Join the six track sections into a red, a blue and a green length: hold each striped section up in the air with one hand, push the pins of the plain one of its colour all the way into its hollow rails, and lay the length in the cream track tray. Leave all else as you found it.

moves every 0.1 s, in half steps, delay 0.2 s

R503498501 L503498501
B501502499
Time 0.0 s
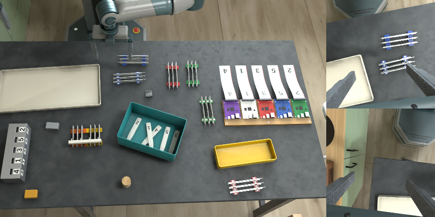C564 R340799485500600500600500502128e277745541 L467805456500600500600500501128e543747492

B505508497
B511516494
B517525491
B522532488
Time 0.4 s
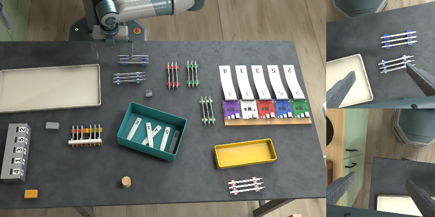C564 R341799484500600500600500501128e280745540 L469804454501600500600499500128e546747489

B526539485
B530544483
B533548482
B536551480
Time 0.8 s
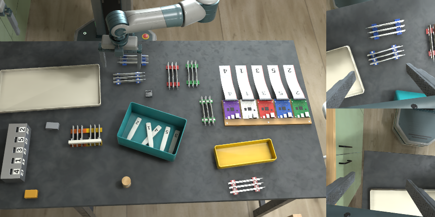C564 R352799478500600500600500497128e290745536 L478805443500600500600500497128e554747478

R501498502 L501500502 B538554479
B538556479
B538556479
B537554479
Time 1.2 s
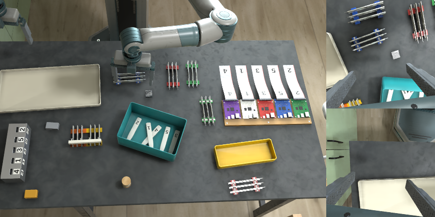C564 R369799466500600500599500490128e313745528 L493805422500600500599500490128e573747449

B536552480
B533548482
B530543483
B526538485
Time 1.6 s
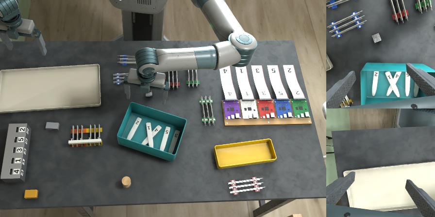C564 R384799454500600500599500484128e332745520 L505805403500600500599500484128e586747425

B521532488
B516524491
B511516494
B505508497
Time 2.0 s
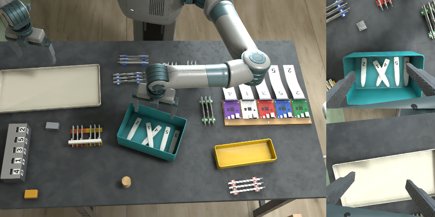C564 R393799446500600500598500480128e343745515 L512805391500600500598500480128e593747410

hold
hold
hold
hold
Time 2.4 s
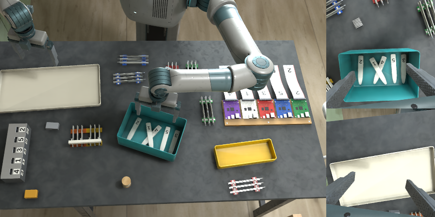C564 R394799446500600500598500480128e345745514 L512805389500600500598500480128e595747408

hold
hold
hold
R504498502500500500460 L503498501500498500460
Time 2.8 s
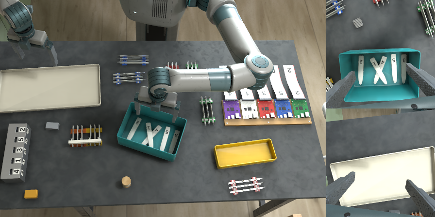C564 R394799446500600500598500480128e345745514 L512805389500600500598500480128e594747408

R515498503500500500460 L510498497500488500460
R529500502498498501460 L519500489498472501460
R546502503498498501465 L535500480498448501476
R560502504498496501500 L547502470497424499500
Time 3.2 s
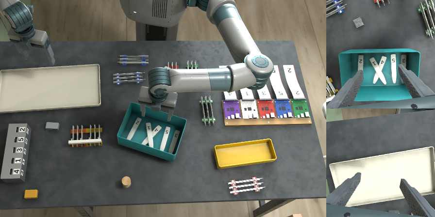C564 R395799446500600500598500480088e345745513 L513805389500600500599500483088e595747408

R574502503498496501500 L559502461497406499500
R585504504497496499500 L565502457496396500500
R598506506497496499500e525472439 L569502455495390499500e541492515
R605506506496496500500e532466431 L572502456496388498500e537492516
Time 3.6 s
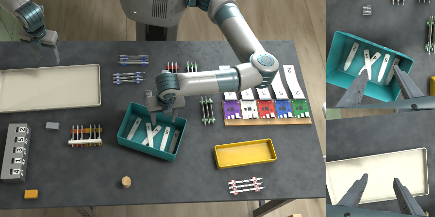C564 R407800446499600499598500482064e347743506 L521805383501600499594500534064e601747410

R611506507496494500500e538462422 L572502456496388498500e531492514
R612508506e544466417 L572502456496388498500e528496509
R612508506497494499500e550466411 L572502456498388497500e522498510
R612508506497494499500e558468409 L570502457498388497500e520496507
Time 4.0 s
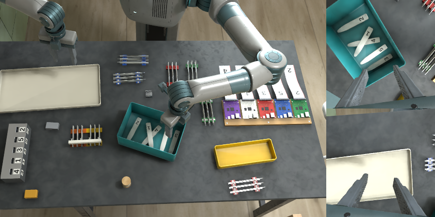C564 R424802447499600496599501484064e353736494 L533806375503600498554500584064e608745413

R612506506496494498500e565466409 L570502457500388496500
R612506506496494498500 L568502458500388496500
R611506507495494499500 L568502458500386496500
R611508507 L568502458500386496500
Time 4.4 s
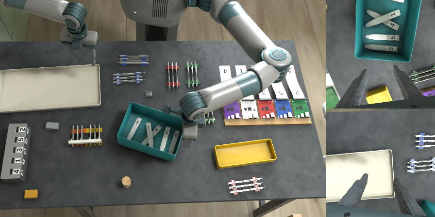C564 R443803447499600494599501488064e364730478 L545807367506600502491499600064e611745414

R612508506497496499500e591470410 L568502458500388496500
R612506506497494499500 L568502458501388495500
R612506506495494499500 L566502459502388496500
R611506507495494499500 L564502458502388496500
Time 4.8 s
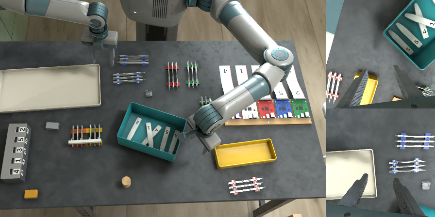C564 R462805448499600492600501490064e380724463 L556807360506600506432499573064e613745415

R611508507496494498500e610480431 L564502458502388496500
R610508506497494499500 L564502458502388496500
R610508506497494499500 L564500458502388499500
R609508508495494499500 L564500458502388499500
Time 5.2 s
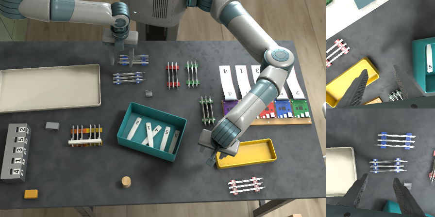C564 R481806448499599490600501494064e399720450 L567808352501599511401500516064e614747415

R609506508e617492458 L563502457503388501500e499504498
R609506508495496499500e618492464 L560502456503388501500
R610508506496494498500e616496469 L559500454503388501500
R610510506496494498500 L562500455503388501500
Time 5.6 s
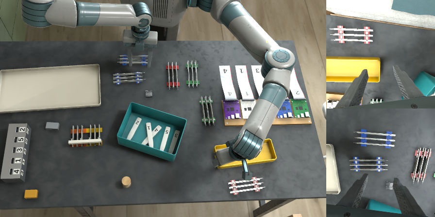C564 R499807449499599487600501496064e420718442 L578809345493599512412499452064e615747416

R608512507496494498500 L561506453501388502500
R606514508495494499500 L561512453501388502500
R595528508 L558522457501392502500
R579540505495496499500 L553532460499400503500
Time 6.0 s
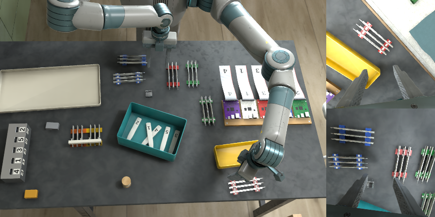C564 R518809450499599485600501500064e440718438 L588810336486599507459500409064e615749416

R560548504497496499500 L542544469499420503500
R544548504496496498500e554528489 L527552479498442501500
R526544506e536526491 L513548490500466500500
R513538502497498499500e523524491 L505536497
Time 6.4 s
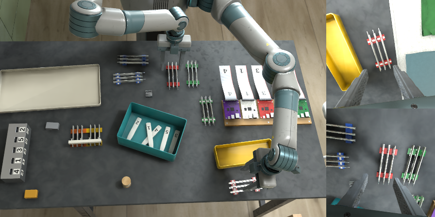C564 R530817450500599484600501502064e454722436 L596817330482598499508500400064e617753416

R504524502e512520493
Re502510496 L498508504
R499504503
hold
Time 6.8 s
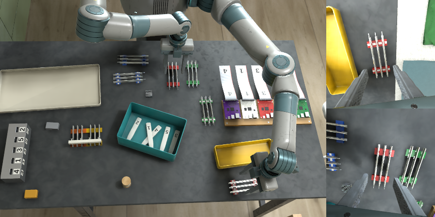C564 R531822450500598483600501503064e457725435 L597822329483598498515500401064e618755416

hold
L499496503
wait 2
R498496504 L497494506
hold
L499494505
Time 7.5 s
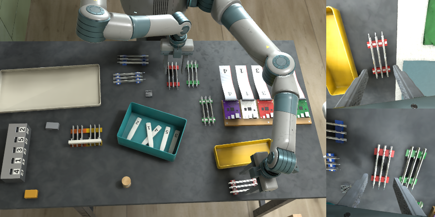C564 R531822450500598483600500503064e457725435 L597822330483598498515500401064e618755416

hold
hold
R498520501499498498496 L501518502498500501496
R499542503499498498490 L504540502498500501490
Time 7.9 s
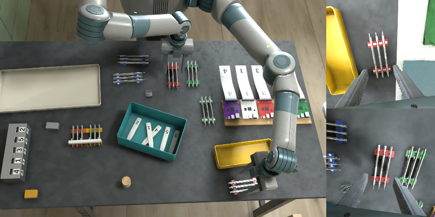C564 R531822450500598483600500503064e457725435 L597822330483598498515500401064e618755417

R499556503 L504554502
R499554503500500500496 L501554502499500498496
R499542503 L499542503
R498528504 L498528504
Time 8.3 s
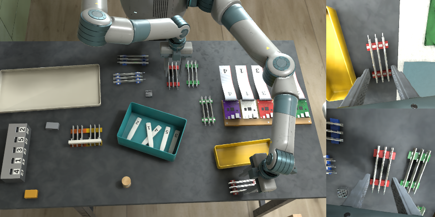C564 R531830450501598482600500504050e459730433 L598830330482598497515500401050e619759417

R499514503 L499514505500500500500
L499504503
hold
hold
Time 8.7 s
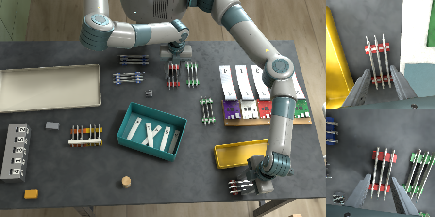C564 R531834450501598482600500504050e460732433 L598834330483598497515500401050e619761417

hold
R497498502500500500460 L498496504500500500460
R497498502500500500460 L498496504500500500460
R497498502500500500462 L498496504500500500460
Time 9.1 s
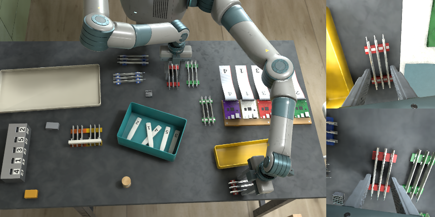C564 R531834450501598482600500504038e460732433 L598834330483598497515500401049e619761417

R499498503 L499496503500500500490
R499496503 L499494503500500500490
R499482503 L499478503500500500490
R498464501 L498456504
R496438498500496500500e478460510 L492422507497506499500
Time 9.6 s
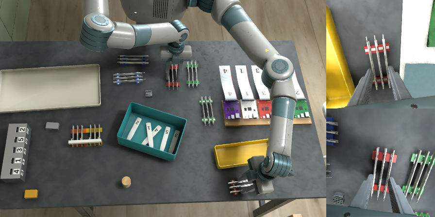C564 R531833450501598483600500504038e459732433 L598834330483598498515500401038e619761416

R493414492500490500500 L483394515499514498500
R486398476500484500500 L459380529500526500500
R476396458500478500500 L432384546500536500500
R463406436500472500500 L403406563500544500500
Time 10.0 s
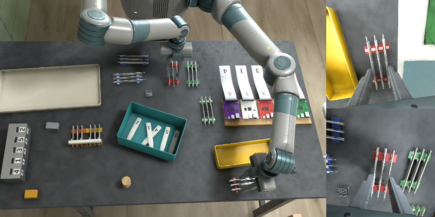C564 R531823449501598483600500507038e454724435 L596821331483598497510499401038e620753418

R455418418500466500500 L384428575502548499500e498458508
R445434402500464500500 L373448581503552501500
R441446395500462500500e404516505 L368458584503554501500
R437456388500462500500e410522504 L366462585503554501500
